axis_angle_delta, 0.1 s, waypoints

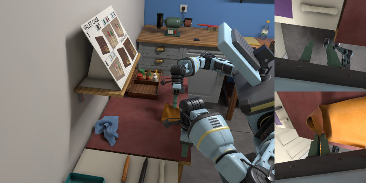R 499 -64 90, -5 62 -78, 6 -78 -63, 4. L 418 323 151, 0 1 -100, 0 -100 -1, 34. Base. Camera 445 997 818, 22 -83 -52, -97 -26 2

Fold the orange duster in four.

right position: 0.4 -4.9 -2.0; rotation: 1.00 0.10 0.00 13.0; gripper: 0.0
left position: 0.0 0.0 -0.1; rotation: 0.62 0.77 -0.13 0.1; gripper: 3.5
base: 0.0 0.0 0.0
